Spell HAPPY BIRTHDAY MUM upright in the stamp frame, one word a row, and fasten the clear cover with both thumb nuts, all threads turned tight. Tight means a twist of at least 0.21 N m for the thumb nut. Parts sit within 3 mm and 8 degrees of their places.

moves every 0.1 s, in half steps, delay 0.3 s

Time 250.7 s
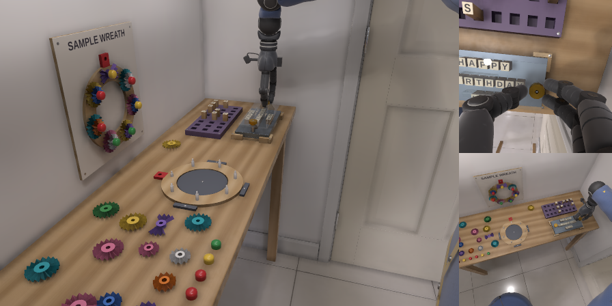C526 R533599566501600500526499597023t500476676i515522678m485521678e630483521

R499496498502546499500t500504499i500499500m500497499
R499496498501564502500t500513496i500493498m500490497
R499496498501580502500t500520492i500488495m500484494
R500496500500590500500t500520491i500486494m500484494
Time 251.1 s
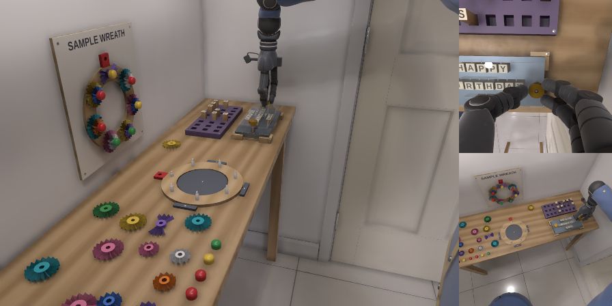C526 R533599566501600501537499593020t500476677i515519678m485520678e630484521

R498496501500594500500t500520491i500486494m500485494
R500496500502596499500e494520507
R501496502502596499500t500519492
R501496502500596500500
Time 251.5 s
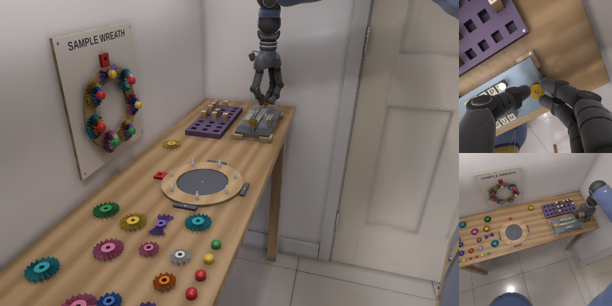C526 R533599566501600500582499557013t500481676i515517677m485516677e632489523

R503496501500594500500
R503496503502594499500e496520506
R503496503502596499500
R503496501502596499500e495516504
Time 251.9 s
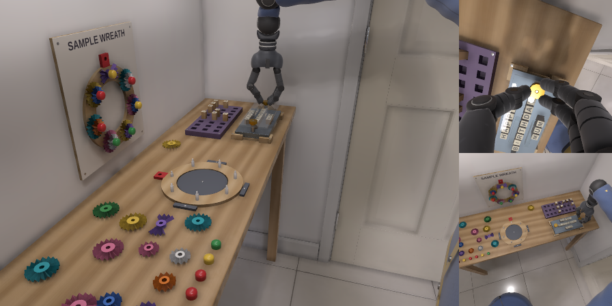C526 R533599566501600500599499486013t500481675i515517677m485516677e632493524

R504496500502594499500
R505496502500596500500
R505496502500596500500e500518504
R504496500502594499500m500483494
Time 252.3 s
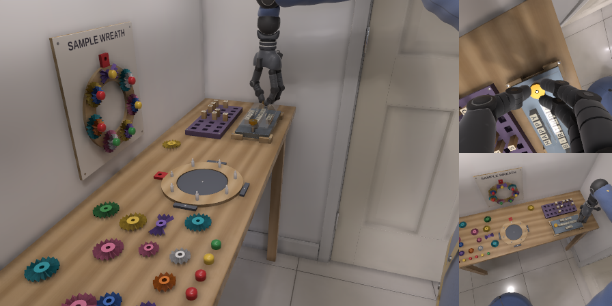C526 R533599567501600500564500423012t500482675i515517677m485517677e633497525

R506496498502594499500
R506498498500594500500e499510503
R506498498500592500500e494500500
R504498499502590499500t500515493i500485494m500481492
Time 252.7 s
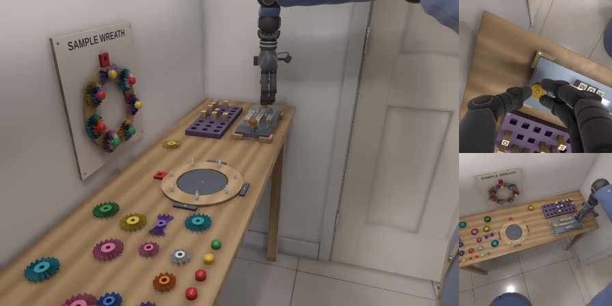C526 R533599567501600500496500400012t500483675i515517677m485518678e634500526

R504500499502588499500e494502500
R503500497500578500500t500511496i500487495m500483493e492480495
R503502497500566500500t500507498i500491497m500489496e490468491
R504504499500560500500t500502500i500494498m500492497e493482494
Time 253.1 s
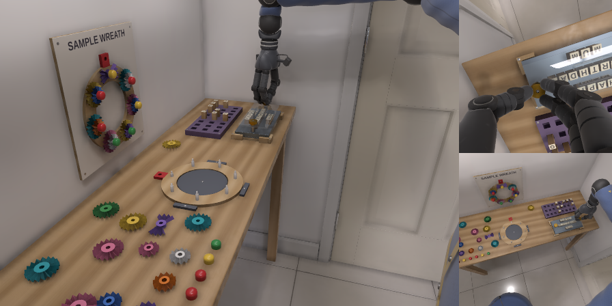C526 R534599567501600501431501428010t500485674i515517677m485518678e635501526

R504504499500558500500
R504504499500556500500t500504499i500493498m500492497e495494498
R504504499500556500500e495490498
R504504499500558500500t500505498i500492497m500490496
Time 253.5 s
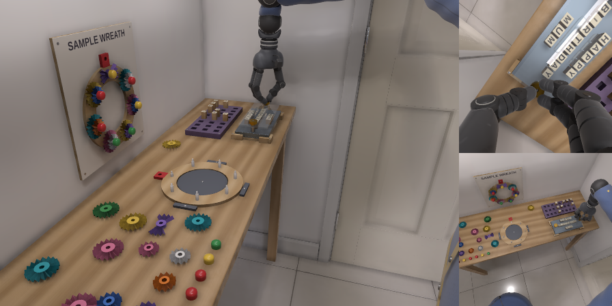C526 R534598566501600501404501474002t500490672i515515677m485514677e634495525

R504504499500558500500
R504504499502558499500t500507497i500491496m500489496e501516504
R503504497502558499500e501510502
R503506497501558502500t500508496i500490495m500489495e499494498
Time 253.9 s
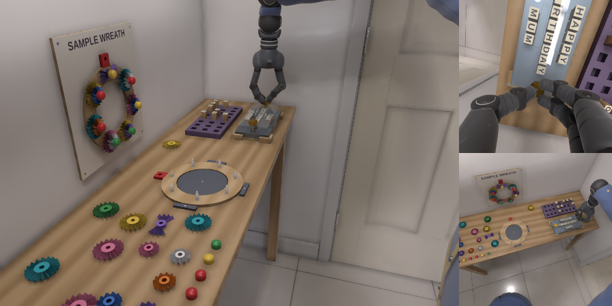C526 R534598566501600500402501517002t500490672i515515677m485514677e633494525

R503506497501558502500
R503504497502544499500t500510496i500488495m500488495e496500500
R502504499500528500500
R501498497500494500500
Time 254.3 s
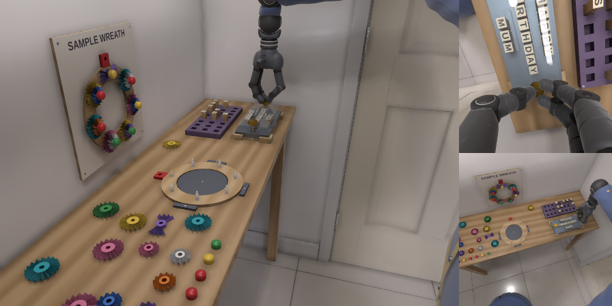C526 R534598566501600500418500557002t500490672i515515677m485514677e634494524

R501498497
hold
hold
hold
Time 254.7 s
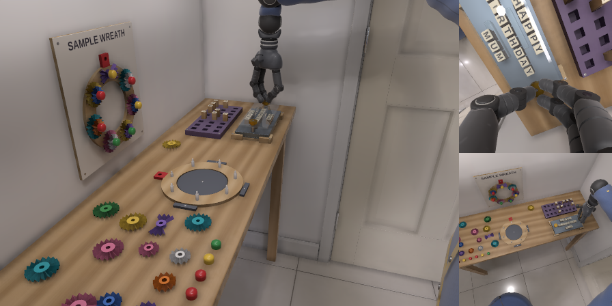C526 R534598566501600500429501570002t500490673i515515677m485513677e633493524

Rt500509495i500489495m500489495
Rt500501499i500496498m500496498
Rt500490502i500506500m500507500
Rt500483504i500512501m500513501
Rt500481505i500513502m500515502
Rt500483504m500509502
Rt500495501i500503501m500503501
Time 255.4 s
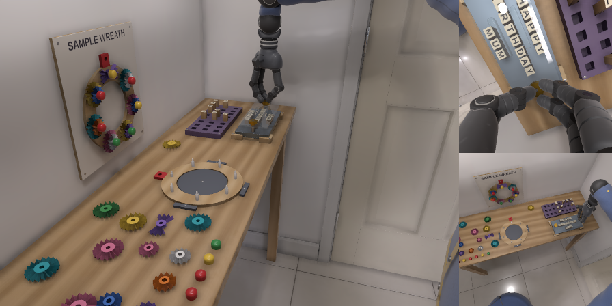C526 R534598566501600500428500569003t500489672i515515676m485513676e633493524

Rt500501500
hold
hold
hold
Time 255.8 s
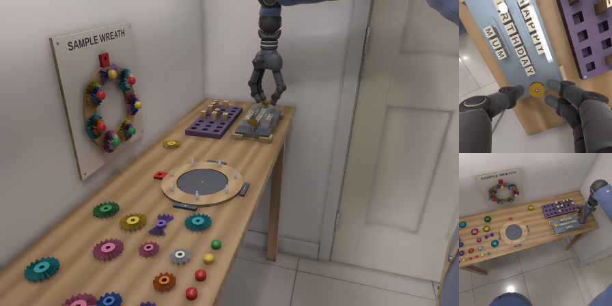C526 R534598566501600501428500569034t500470677i515527678m485527678e634493524

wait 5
R500494496
hold
hold
hold
R501500497t500502500i500499500m500499500
R500504496501500502500t500505498i500496499m500496499
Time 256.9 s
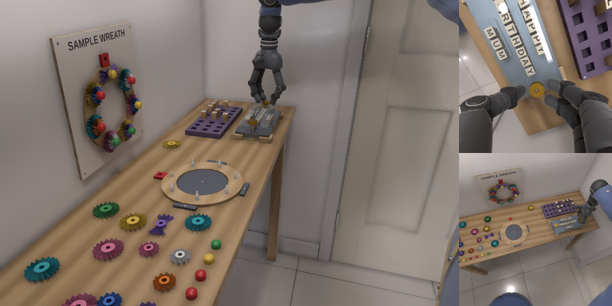C526 R534598565501600501427500569032t500472677i515527678m485527678e634493524

Rt500503500i500497500m500497500
R501500497t500505499i500496499m500496499
Rt500499500i500501500m500499500
Rt500499500i500500501
Rm500501500
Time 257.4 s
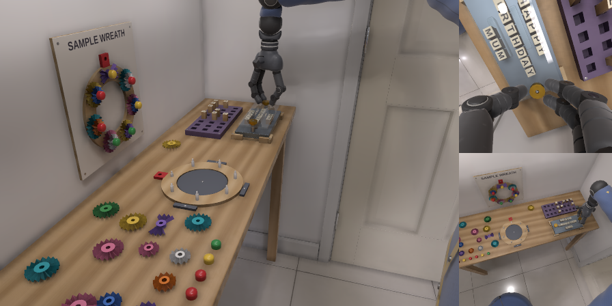C526 R534599565500600501427500569026t500475676i515524678m485524678e635494524

Ri500499500
Rt500503500i500495499m500496500
Rt500504500i500494499
Rt500504500i500495500
Rt500504500i500496500m500495500
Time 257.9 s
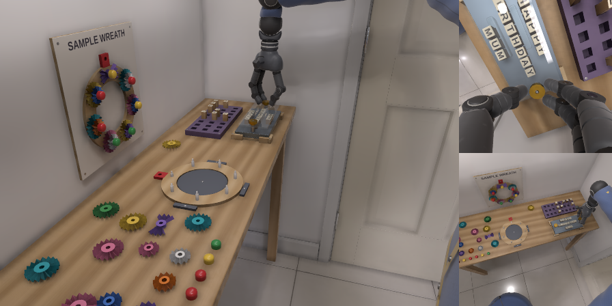C526 R534599565500600501427500569026t500475676i515524678m485523678e635494524

R501496497500502500500t500504500i500501500m500501500
Rt500503499i500497499m500497499
R501498497500502500500t500511495i500491496m500491496
Rt500518492i500484494m500484494
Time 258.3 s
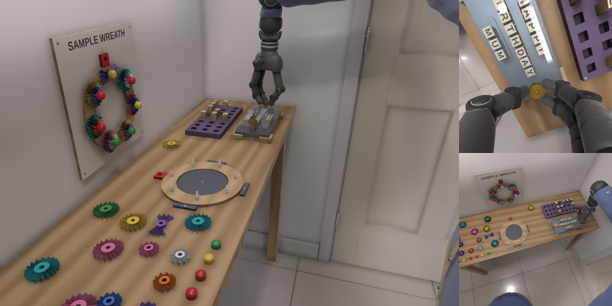C526 R534599565500600501428500569017t500479677i515519678m485519678e635494524

R499496498500506500500t500519492i500484494m500484494
R499496498500516500500
R501496497500524500500t500519492
R501496497502528499500
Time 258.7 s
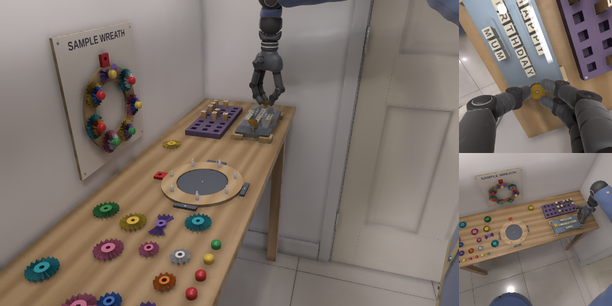C526 R534599565500600500429500570014t500481676i515517677m485518677e635494525

R499496498502530499500
R501496497500524500500
R501496497500494500500
hold
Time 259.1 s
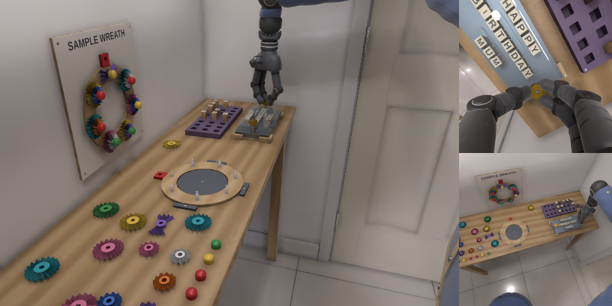C526 R534599565501600501443500582013t500481676i515516677m485518678e634495525

hold
hold
hold
Rt500514494i500490496m500488495
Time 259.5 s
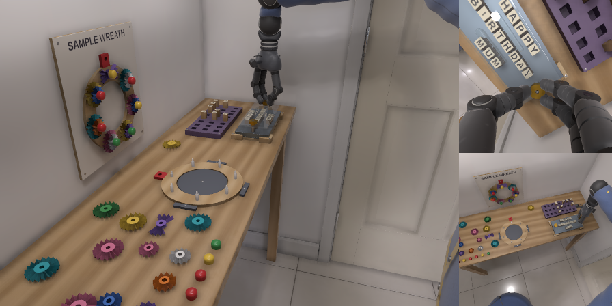C526 R534599565501600501442500582015t500481676i515517677m485519678e634496525

Rt500505498i500497499m500496499
Rt500499500i500501500m500501500
Rt500498500i500502500m500502500
Rt500497500i500503500m500503500
Rt500496500i500504500m500504500
Rt500493500i500508500m500506500
Ri500509501
Rt500497501m500503500
Ri500502501m500501500
hold
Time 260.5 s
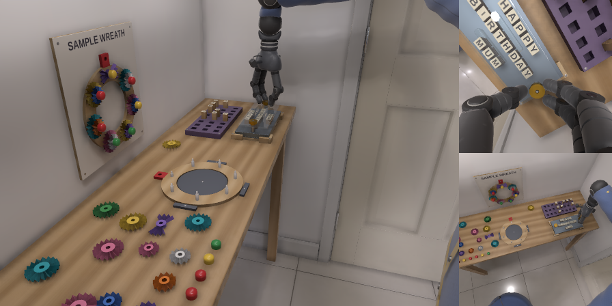C526 R534599565501600501443500582027t500474676i515523677m485525678e634496525

Ri500499500
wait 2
R501494497
R501478497
R500460494t500496500i500503500m500504500e493474492
R498438484t500491500i500509500m500509500e495458487
R498422471e497446482
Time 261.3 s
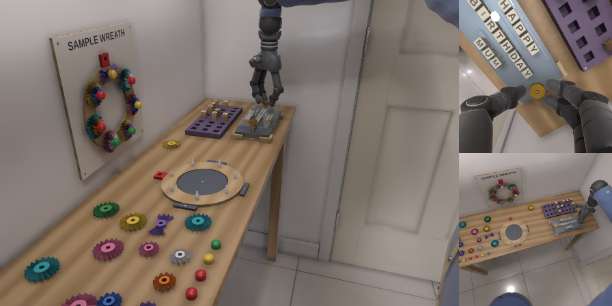C526 R534599565501600501443500582032t500472677i515527678m485527678e634496525

R498426449e504450482
R497436435e509460484
R498452437e505458483
R498462449e501462485
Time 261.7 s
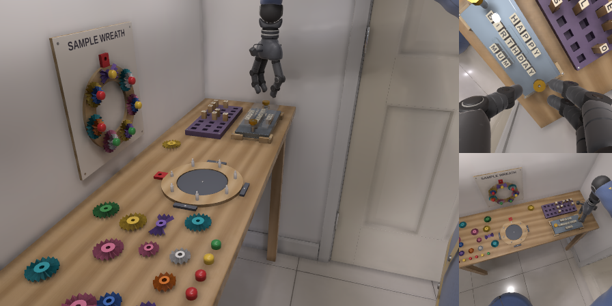C526 R534587562500600501443499582045t500465677i515533678m485533678e635487522

R498472465e499480492
R500482477e499494496
hold
hold
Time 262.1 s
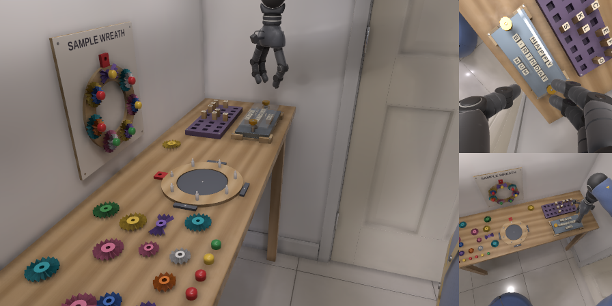C526 R533576550500600502443499582049t500464677i515536678m485535678e638477518

hold
R500496496
hold
hold
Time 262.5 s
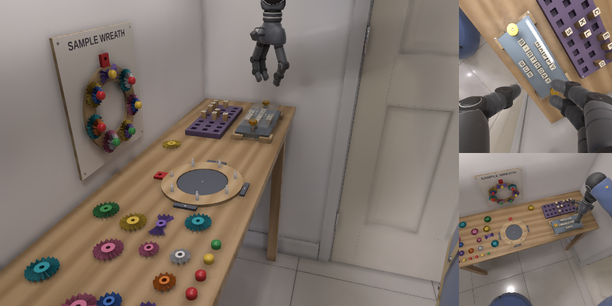C526 R533574547501600501443499582049t500463677i515536678m485535678e638475517

hold
hold
hold
hold
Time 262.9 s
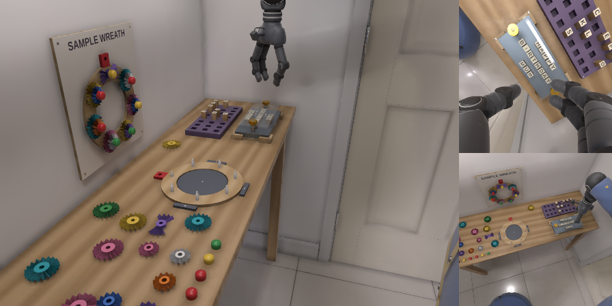C526 R533574547501600501443500582049t500463677i515536678m485535678e638475517

hold
hold
hold
hold
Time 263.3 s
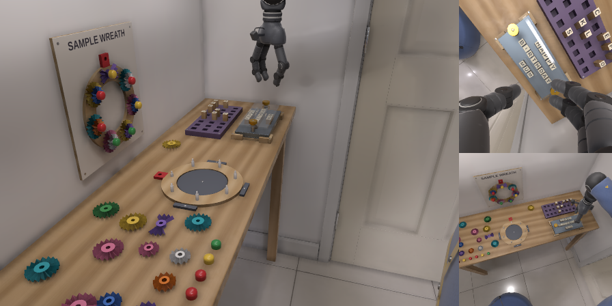C526 R533574547501600501443500582049t500463677i515536678m485535678e638475517

done
